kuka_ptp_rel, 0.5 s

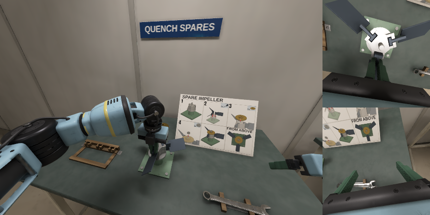R joints 62 71 -22 128 -116 87 42, 488 -376 184, 57 0 -82, 0 -100 0, 110. L joints 113 21 -83 84 -93 96 55, 550 87 129, 0 0 -100, -13 -99 0, 8. Torso joints 422. Base. Head 7 27. Camera 197 11 520, 88 11 -45, 12 -99 0

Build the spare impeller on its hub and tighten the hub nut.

L: PTP_REL {A1 -1.01, A2 -0.01, A3 -0.67, A4 0.22, A5 -0.99, A6 -0.90, A7 -0.22}
L: GRIP(0.0)
